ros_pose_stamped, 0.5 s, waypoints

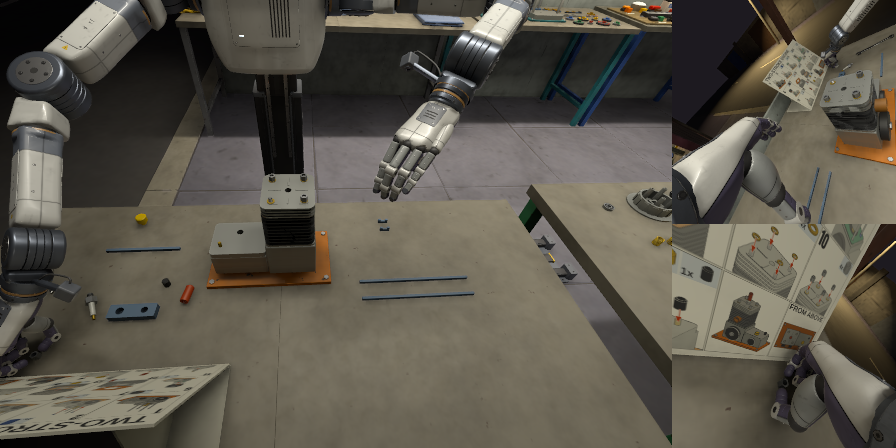R 717 -431 -2, 6 -4 -100, 83 -55 7, 10, tips 17 29 107, 17 65 108, 6 43 74, -10 40 66, -21 38 59. L 547 252 272, 12 -12 -98, -69 70 -17, 96, tips 15 19 119, 21 -112 121, 4 -112 122, -12 -113 118, -28 -111 98. Base. Camera 993 80 626, -69 10 -72, 9 99 5
right_pose: {position: {x: 0.7168, y: -0.4306, z: -0.0022}, orientation: {x: 0.879, y: 0.475, z: 0.016, w: 0.031}}
right_gripper: {position: 0.0096}
right_thumb: {thumb_x: 0.0173, thumb_y: 0.0295, thumb_z: 0.1066}
right_index: {index_x: 0.0175, index_y: 0.0648, index_z: 0.1077}
right_middle: {middle_x: 0.0060, middle_y: 0.0433, middle_z: 0.0742}
right_ring: {ring_x: -0.0100, ring_y: 0.0401, ring_z: 0.0659}
right_little: {little_x: -0.0215, little_y: 0.0385, little_z: 0.0590}
left_pose: {position: {x: 0.5471, y: 0.2522, z: 0.2724}, orientation: {x: -0.378, y: 0.922, z: -0.080, w: 0.034}}
left_gripper: {position: 0.0960}
left_thumb: {thumb_x: 0.0152, thumb_y: 0.0186, thumb_z: 0.1193}
left_index: {index_x: 0.0208, index_y: -0.1120, index_z: 0.1206}
left_middle: {middle_x: 0.0041, middle_y: -0.1122, middle_z: 0.1220}
left_ring: {ring_x: -0.0124, ring_y: -0.1127, ring_z: 0.1183}
left_little: {little_x: -0.0280, little_y: -0.1105, little_z: 0.0980}
base: {forward: 0.0000, left: 0.0000, turn_left: 0.000}

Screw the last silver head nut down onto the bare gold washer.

right_pose: {position: {x: 0.7169, y: -0.4305, z: -0.0041}, orientation: {x: 0.879, y: 0.475, z: 0.017, w: 0.031}}
right_gripper: {position: 0.0019}
right_thumb: {thumb_x: 0.0172, thumb_y: 0.0347, thumb_z: 0.1063}
right_index: {index_x: 0.0175, index_y: 0.0598, index_z: 0.1077}
right_middle: {middle_x: 0.0058, middle_y: 0.0433, middle_z: 0.0741}
right_ring: {ring_x: -0.0100, ring_y: 0.0401, ring_z: 0.0655}
right_little: {little_x: -0.0207, little_y: 0.0386, little_z: 0.0586}
left_pose: {position: {x: 0.5471, y: 0.2524, z: 0.2719}, orientation: {x: -0.378, y: 0.922, z: -0.081, w: 0.034}}
left_thumb: {thumb_x: 0.0152, thumb_y: 0.0188, thumb_z: 0.1191}
left_ring: {ring_x: -0.0124, ring_y: -0.1129, ring_z: 0.1182}
left_little: {little_x: -0.0283, little_y: -0.1103, little_z: 0.0975}
